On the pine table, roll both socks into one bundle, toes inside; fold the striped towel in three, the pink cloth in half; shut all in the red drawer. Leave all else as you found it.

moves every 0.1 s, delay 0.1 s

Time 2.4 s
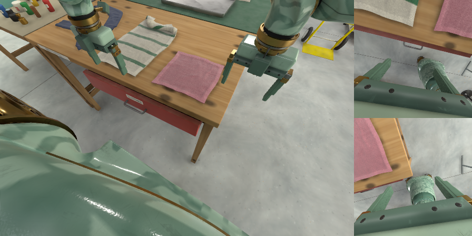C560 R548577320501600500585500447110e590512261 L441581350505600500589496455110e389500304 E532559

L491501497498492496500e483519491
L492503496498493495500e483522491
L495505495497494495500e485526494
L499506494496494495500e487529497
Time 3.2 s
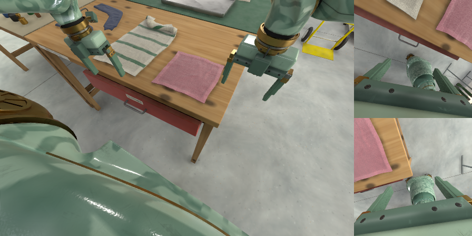C560 R547577320501600500585500447110e590512261 L441586346520598491593478471110e379523301 E532559

L518504497497502497500e504526513
L521501499497504498500e507524517
L522499501498505500500e511519520
L522497502500506501500e513515520
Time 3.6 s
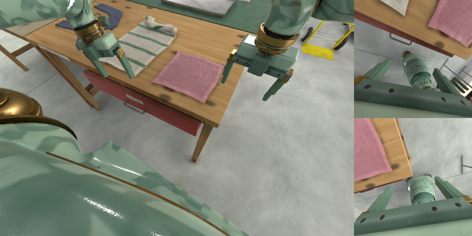C560 R548577320501600500585499447110e590512261 L450587346522597486591475467110e382533308 E532559

L520495503501507502500e513512520
L519492504502506503500e515508520
L517490504504506504500e516503520
L514489505505506505500e515495518
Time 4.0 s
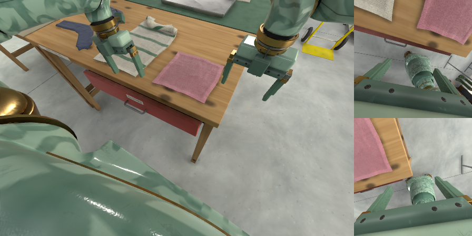C560 R548577320501600501585499447110e590512262 L459584348516598487588480457110e389537317 E532559

L512488507505505506500e515491516
L510486507505505506500e514491514
L508487506505504505500e513489512
L506488506505503505500e511490509
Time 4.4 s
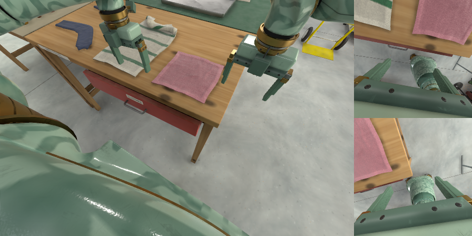C560 R548577320501600500585499447110e590512261 L463578351506600494586491450110e395533323 E532559

L504489506505502504500e509491507
L503491504504502503500e507492505
L501493503502501502500e504494503
L501495502501501502500
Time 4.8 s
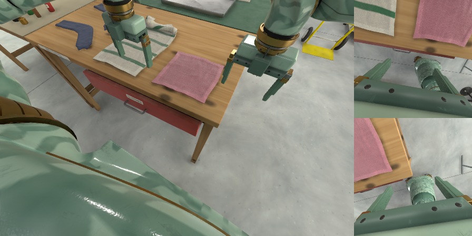C560 R547577320501600500585499447110e589512261 L465574353501600499585499447110e398529325 E532559

L500498500501501501500
hold
hold
hold
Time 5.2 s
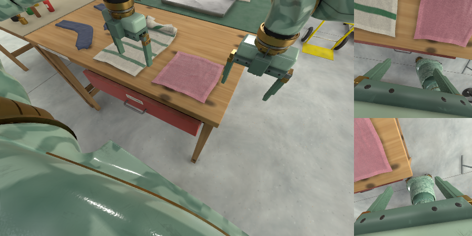C560 R547577320501600500585499447110e590511261 L465574353500600500585500447110e398529326 E532559

hold
R500500499500500501500
R498500498500501502500
R495500498500502504500e503499497
R493499497500504507500e505501497
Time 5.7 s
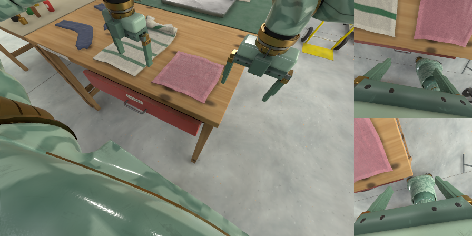C560 R547577319497600500584502445110e590512261 L465574353500600500585500447110e398529326 E532559

R490499496499505509500e507503496
R488499495498507512500e508504496
R485497495498509515500e510503494
R482494495498510517500e512504492
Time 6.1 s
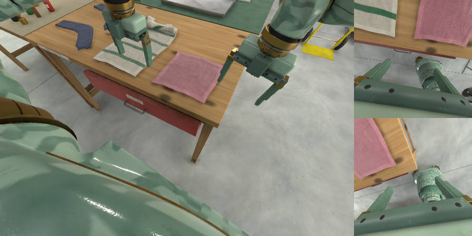C560 R541577317480598500576515436110e594513259 L465574353500600500585500447110e398529325 E532559

R481491495497513519500e514507491 L500499499
R480487496496515522500e515507490
R480483496495517524500e516508489
R480478499493520526500e516508488
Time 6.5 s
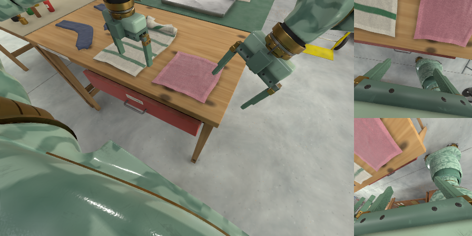C560 R532572316450586502551532420110e600516254 L465574353500600500585500447110e398529326 E532559

R482472501491522528500e518510485
R487468504490524530500e519510483
R493463508488526532500e519511482
R500459513485528533500e519512480
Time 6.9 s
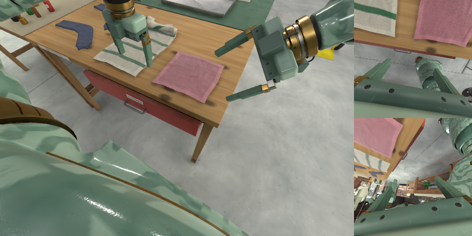C560 R526558318420558516503531405110e608520247 L465574353500600500585500447110e398529326 E532559

R509457516482529535500e519513478
R519458519480530537500e518513477
R530462521477531538500e518513475
R540467522475532538500e517514474
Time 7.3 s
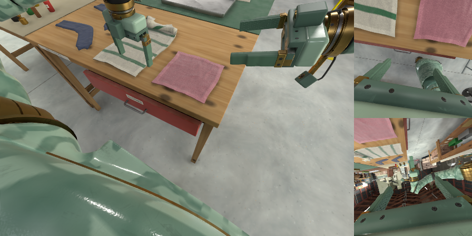C560 R534540327413520545452489413110e616524238 L465574353500600500585500447110e398529326 E532559

R549474522473532538500e516514472
R557482519472531539500e514512472
R561489516473530539500e512510473
R562495512473530537500
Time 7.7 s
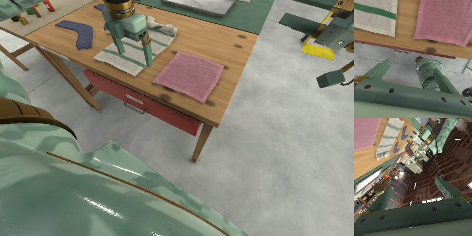C560 R559532335438501579446427458110e622529225 L465574353500600500585500447110e398529326 E532559

R561498507473530536500
R557502499474529534500e506504478
R551510492474527532500e505502479
R545519484473525529500e504500480
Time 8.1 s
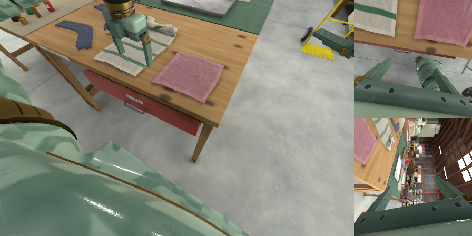C560 R584534335475514596486402511110e625530215 L465574353500600500585500447110e398529326 E532559

R539527476472523525500e503499481
R532535470470521520500e502497484
R526541464469519514500e502498485
R521544459469515508500e501496487
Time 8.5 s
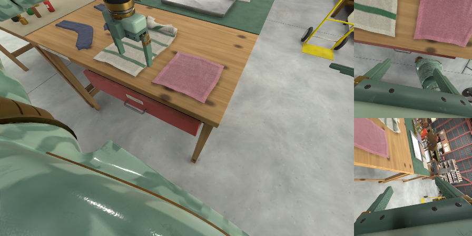C560 R599549322497551586526417550110e626530207 L465574353500600500585500447110e398529326 E532559

R517542456470511505500e501495487
R513536453471509503500e500495491
R509532451472506502500e500497491
R505526451474504502500e500496490
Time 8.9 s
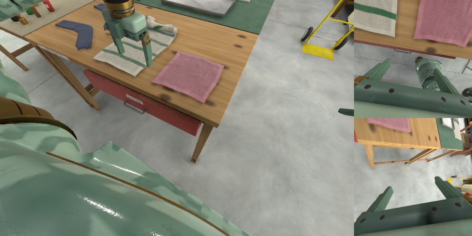C560 R605565301503582557540447575110e626528201 L465574353500600500585500447110e398529326 E532559

R503521452475502502500e500497492
R502515455477500501500e500497493
R502511460480499500500e500498494
R501507463482499500500
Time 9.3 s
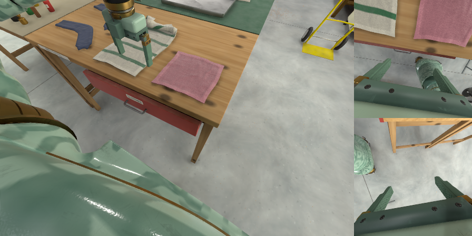C560 R606573281502596526542475587110e626527197 L465574353500600500585500447110e398529326 E532559

R500504467485498501500
R500503473487497501500
R500502478489497500500
R501500482492498500500
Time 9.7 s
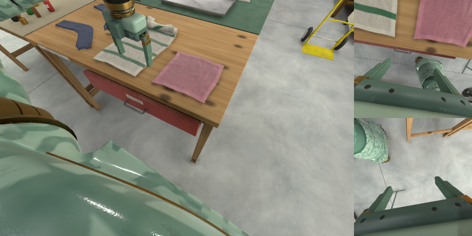C560 R606574268501600507539494592110e626526195 L465574353500600500585500447110e398529326 E532559

R500500486494498500500e500503499
R500500491496499500500e500502501
R500500496498499500500
hold
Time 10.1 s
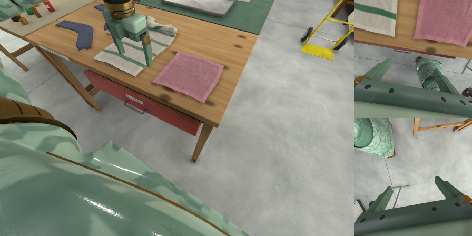C560 R607574264500600500538499593110e626526194 L465574353500600500585500447110e398529326 E532559

hold
R500500499 E499498
E494488
E489479
E489479
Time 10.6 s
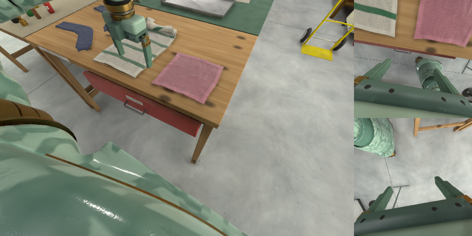C558 R606575265500600500536500593110e626527195 L463575353500600500585500448110e397529324 E532558

hold
hold
hold
hold
